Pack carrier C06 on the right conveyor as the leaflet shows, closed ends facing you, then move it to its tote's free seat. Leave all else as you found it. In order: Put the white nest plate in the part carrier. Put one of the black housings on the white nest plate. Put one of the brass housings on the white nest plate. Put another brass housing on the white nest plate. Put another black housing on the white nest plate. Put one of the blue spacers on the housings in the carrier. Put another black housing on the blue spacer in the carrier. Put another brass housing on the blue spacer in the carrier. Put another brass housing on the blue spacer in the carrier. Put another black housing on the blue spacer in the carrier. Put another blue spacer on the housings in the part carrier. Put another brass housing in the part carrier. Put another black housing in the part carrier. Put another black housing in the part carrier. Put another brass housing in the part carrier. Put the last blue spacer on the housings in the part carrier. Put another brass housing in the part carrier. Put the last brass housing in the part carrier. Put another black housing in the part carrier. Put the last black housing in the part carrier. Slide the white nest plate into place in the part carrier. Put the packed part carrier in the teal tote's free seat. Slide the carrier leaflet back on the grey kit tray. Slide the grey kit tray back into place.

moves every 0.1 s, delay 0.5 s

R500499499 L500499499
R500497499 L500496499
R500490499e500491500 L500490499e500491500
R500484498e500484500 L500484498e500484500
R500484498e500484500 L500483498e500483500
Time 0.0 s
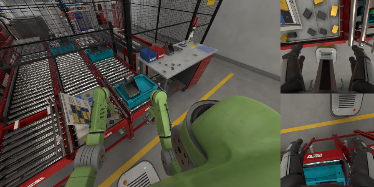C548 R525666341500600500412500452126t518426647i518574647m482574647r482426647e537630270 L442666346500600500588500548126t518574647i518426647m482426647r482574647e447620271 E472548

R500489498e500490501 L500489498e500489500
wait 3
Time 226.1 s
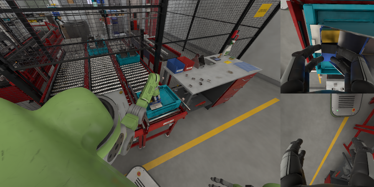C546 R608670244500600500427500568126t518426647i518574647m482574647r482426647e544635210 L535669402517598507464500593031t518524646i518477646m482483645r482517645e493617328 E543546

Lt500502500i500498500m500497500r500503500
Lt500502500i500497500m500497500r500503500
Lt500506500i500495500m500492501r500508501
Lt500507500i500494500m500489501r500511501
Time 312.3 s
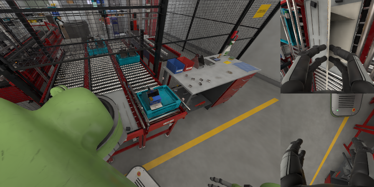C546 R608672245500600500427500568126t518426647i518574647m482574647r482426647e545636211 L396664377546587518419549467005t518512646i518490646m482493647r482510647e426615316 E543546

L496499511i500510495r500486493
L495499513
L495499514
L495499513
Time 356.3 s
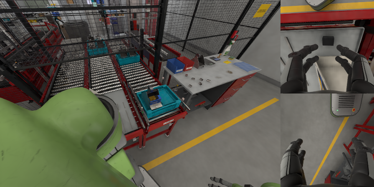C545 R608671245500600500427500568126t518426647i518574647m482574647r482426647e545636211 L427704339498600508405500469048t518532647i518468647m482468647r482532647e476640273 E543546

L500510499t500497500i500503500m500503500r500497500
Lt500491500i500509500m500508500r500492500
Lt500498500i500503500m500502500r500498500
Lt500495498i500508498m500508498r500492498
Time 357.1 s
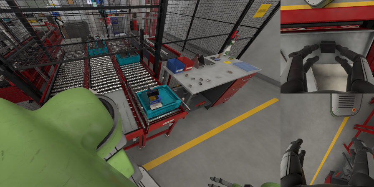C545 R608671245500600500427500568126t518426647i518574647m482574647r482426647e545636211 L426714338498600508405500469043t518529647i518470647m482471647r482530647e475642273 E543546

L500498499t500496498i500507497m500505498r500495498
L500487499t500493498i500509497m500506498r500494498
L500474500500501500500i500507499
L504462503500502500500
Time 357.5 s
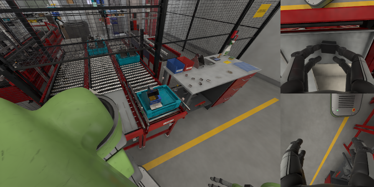C545 R608671245500600500427500568126t518426647i518574647m482574647r482426647e545636211 L426714338498600508405500469034t518524647i518475647m482476646r482524646e475642273 E543546

L509454508500504500500t500496499m500501500r500499500
L517451515499508499500i500508498
L524452522498512497500
L529455528498515497500
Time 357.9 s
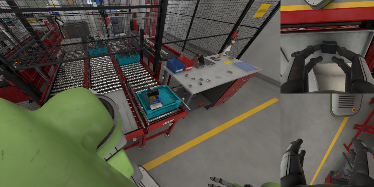C545 R608671245500600500427500568126t518426647i518574647m482574647r482426647e545636211 L427713338498600508405500469032t518525646i518476646m482480645r482521645e476642273 E543546

L532459531498516497500
L535463533497517496500
L538465533497518496500
L540468533498517497500
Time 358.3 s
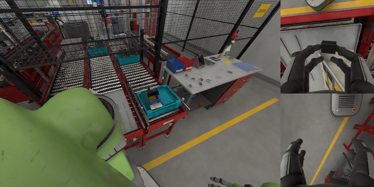C545 R608671245500600500427500568126t518426647i518574647m482574647r482426647e544636211 L431693342498600509403500475031t518523646i518476647m482483644r482517644e475638273 E543546

L542471533499517498500
L545474532499517498500
L547477531499516498500
L549481529499515499500
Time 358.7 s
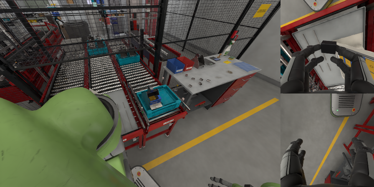C545 R608671245500600500427500568126t518426647i518574647m482574647r482426647e545636211 L443676353502600506400503495031t518523646i518476647m482483644r482517645e470632283 E543546

L551484528500514499500
L552487527500514499500
L553490526501514499500
L554492525502514499500
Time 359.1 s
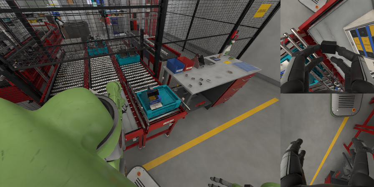C545 R608671245500600500427500568126t518426647i518574647m482574647r482426647e545636211 L463662369506600500403506524031t518523646i518476647m482483644r482517645e469624297 E543546

L555494524502515499500
L556495524503516499500
L555497523504517499500
L555499522505518499500
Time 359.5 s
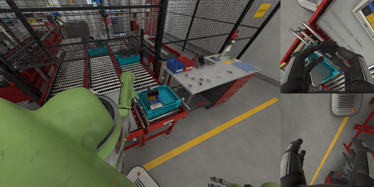C546 R608671245500600500427500568126t518426647i518574647m482574647r482426647e544636211 L486655382507600497411507545031t518523646i518476647m482483644r482517645e475617311 E543546

L555501521505519499500
L553502518505519498500
L548503516506518498500
L540504513506515498500
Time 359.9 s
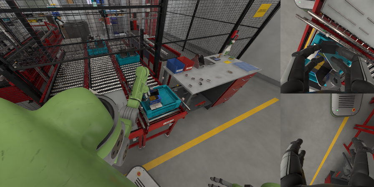C546 R608671245500600500427500568126t518426647i518574647m482574647r482426647e544636211 L510653393506600497423507564031t518523646i518476647m482483644r482517645e485613324 E543546

L531504511505512498500
L520504507503508498500
L511505503502504498500
L504503501
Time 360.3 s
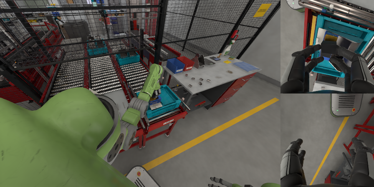C546 R608671245500600500427500568126t518426647i518574647m482574647r482426647e544636210 L534654403506600500445504583031t518523646i518476647m482483644r482517645e498608334 E543546

hold
hold
hold
Le501487501
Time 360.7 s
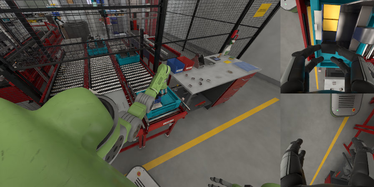C546 R607671244500600500427500568126t518426647i518574647m482574647r482426647e543635210 L548656408508600504461500592031t518523646i518476647m482483644r482517645e505604339 E543546

L500500499
hold
hold
L499498499
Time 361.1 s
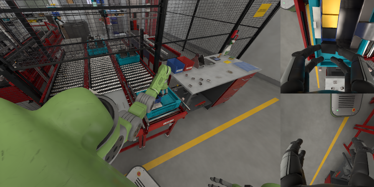C546 R607671244500600500427500568126t518426647i518574647m482574647r482426647e544635210 L549657408509599505462499593031t518523646i518476647m482483644r482517645e506604339 E543546

hold
hold
L498498498
hold
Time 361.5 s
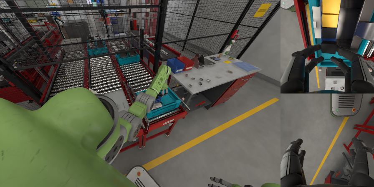C546 R607671244500600500427500568126t518426647i518574647m482574647r482426647e544635210 L549657409509599505462499593031t518523646i518476647m482483644r482517645e506603339 E543546

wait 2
L501502498499501501500
Re501501501 L501506497497501502500e505485505
L501509497
L500510498
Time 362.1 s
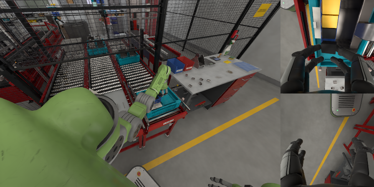C546 R607671244500600500427500568126t518426647i518574647m482574647r482426647e544635210 L549657408509599505462499593031t518523646i518476647m482483644r482517645e505604338 E543546

L498511498
L498507499
L498505498
L497502498
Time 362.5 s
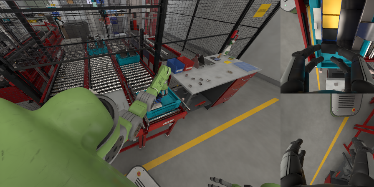C546 R607672244500600500427500568126t518426647i518574647m482574647r482426647e544637210 L549659408508600502463501593031t518523646i518476647m482483644r482517645e506602339 E543546

L498500498
Lt500498500i500507498
Lt500499500i500502499
Lt500501500i500499500m500499500r500501500
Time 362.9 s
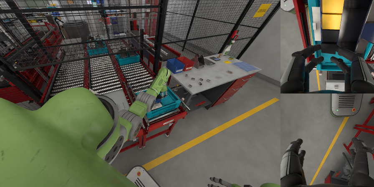C546 R607672244500600500427500568126t518426647i518574647m482574647r482426647e544637210 L549664408507600502463501593031t518523646i518476647m482483644r482517645e506603339 E543546

Lt500501500i500498500m500498500r500502500
Lt500502500i500498500m500497500r500503500
Lt500502500i500498500m500497500r500503500
Lt500506500i500495500m500492501r500508501
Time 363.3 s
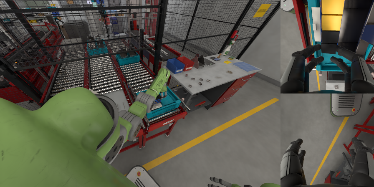C546 R607672244500600500427500568126t518426647i518574647m482574647r482426647e544637210 L549665408508600502463501593031t518523646i518476647m482483644r482517645e506604339 E543546

Lt500508500i500494500m500489501r500510501
Lt500506500m500490501r500510501
Lm500493501r500507501
L499498499m500496501
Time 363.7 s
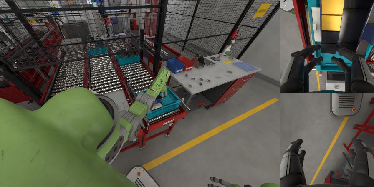C546 R607672244500600500427500568126t518426647i518574647m482574647r482426647e544637210 L549665408508600502463501593035t518525646i518474647m482481645r482519645e506604339 E543546

L500491499t500499500r500502501
L500483499
L497479497500500501500
L494479495500500502500
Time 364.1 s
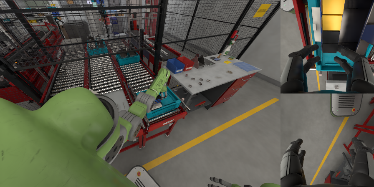C546 R607672244500600500427500568126t518426647i518574647m482574647r482426647e544637210 L549665408508600502463501593048t518533646i518469647m482471646r482529646e506604339 E543546

L490481492499500503500
L486482491498500505500
L482486490498500505500
L481490491498500503500
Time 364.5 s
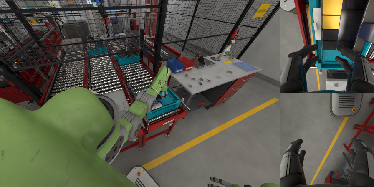C546 R607672244500600500427500568126t518426647i518574647m482574647r482426647e544637210 L549660408508600502463501593048t518532646i518468647m482469646r482532647e506602339 E543546

L485495493
L491497496499500501500
L496499498
L498500499
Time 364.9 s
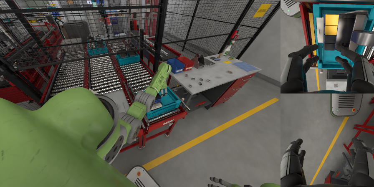C546 R607672244500600500427500568126t518426647i518574647m482574647r482426647e544637210 L545653405503600501463500593048t518532646i518468647m482469646r482532647e505600338 E543546

hold
hold
hold
L487498496499495499500t500498500i500503500m500502500r500497500
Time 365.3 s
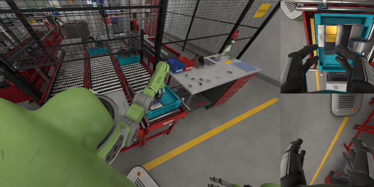C546 R608672245500600500427500568126t518426647i518574647m482574647r482426647e544637210 L539650403501600500463501593048t518532646i518468647m482469646r482532647e502600336 E543546

L473498495497489499500t500492500i500505500m500505500r500495500
L460498493495483498500t500496500i500505500r500495500
L450498492494479496500t500496500i500505500m500505500r500495500
L443499491493476495500t500496500i500505500m500505500r500495500
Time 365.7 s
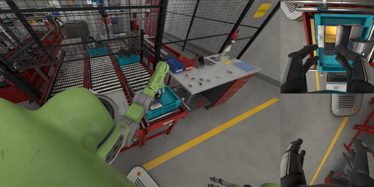C546 R607672245500600500427500568126t518426647i518574647m482574647r482426647e544637210 L538650403500600499463501593048t518532646i518468647m482469646r482532647e502600336 E543546

L440499491493475495500t500500501i500501500m500501500r500499500
L439498491494476495500t500496499i500506498m500506498r500494498
L438498491495477495500t500498500i500502500m500502500r500498500
L439497491495479495500t500497499i500504499m500503499r500496499
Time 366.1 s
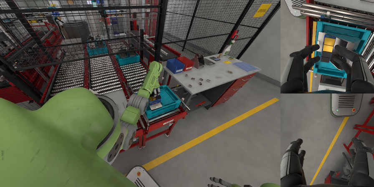C546 R607672244500600500427500568126t518426647i518574647m482574647r482426647e544637210 L525649400504600495446506584038t518527646i518472647m482473646r482527647e496602334 E543546

L439497492496480495500t500496499i500505499m500505499r500495499
L439497492497482495500t500499500i500501500m500500501r500499500
L439497492497483495500t500497499i500505499m500505499r500495499
L440496492498484496500t500502501i500497501m500497501r500503501
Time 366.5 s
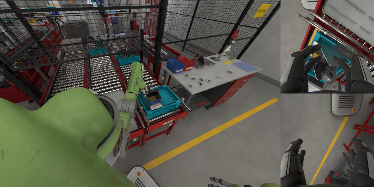C546 R608672245500600500427500568126t518426647i518574647m482574647r482426647e544637210 L500649397516598490420519557031t518524646i518477646m482477646r482523646e481606330 E543546

L440495493499486496500m500498501
L440496493499487496500
L440496493499486497500
L440497492499486497500
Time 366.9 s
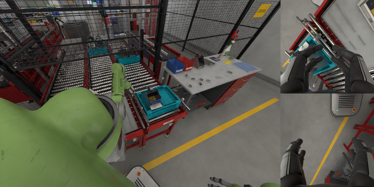C546 R608672245500600500427500568126t518426647i518574647m482574647r482426647e544637211 L473648394527596491409528531025t518521646i518480645m482480646r482519645e467607325 E543546

L440499492500487496500
L440500492501487496500
L440501492501487497500
L441503492501487497500
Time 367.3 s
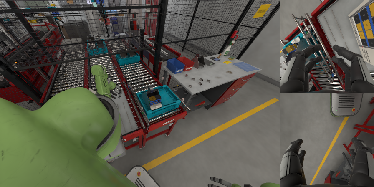C546 R608672245500600500427500568126t518426647i518574647m482574647r482426647e545637211 L447646391535594496407535510028t518522646i518478646m482478647r482521646e455605324 E543546

L442505492501487497500
L447506492501488497500
L453507493502489498500
L461507494502491499500
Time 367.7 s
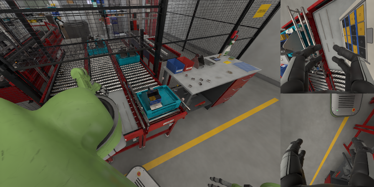C546 R608672245500600500427500568126t518426647i518574647m482574647r482426647e545637211 L420646389542591504410542491029t518522646i518478646m482478647r482522646e440603324 E543546

L471506496502493499500
L484506498501495500500
L496506500
L501504500
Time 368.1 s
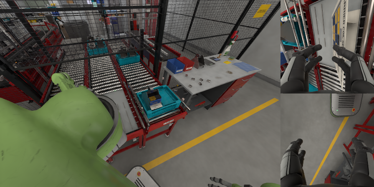C546 R608672245500600500427500568126t518426647i518574647m482574647r482426647e545637211 L396649386546588512416547474029t518522646i518478646m482478647r482522646e425602325 E543546

L501502500
hold
hold
hold
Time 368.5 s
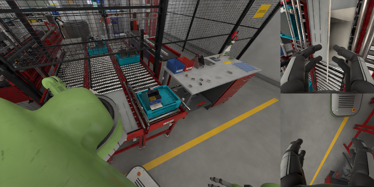C546 R608672245500600500427500568126t518426647i518574647m482574647r482426647e545637211 L386652385546587518419550468029t518522646i518478646m482478647r482522646e416601324 E543546

hold
hold
L502499499
L503499498
hold
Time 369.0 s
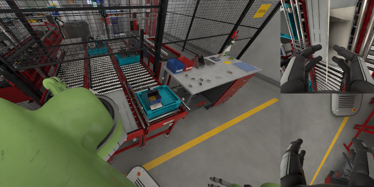C546 R608672245500600500427500568126t518426647i518574647m482574647r482426647e545637211 L385653385545587518419549468029t518522646i518478646m482478647r482522646e416601324 E543546

hold
hold
L504507501500499499500
L508515503
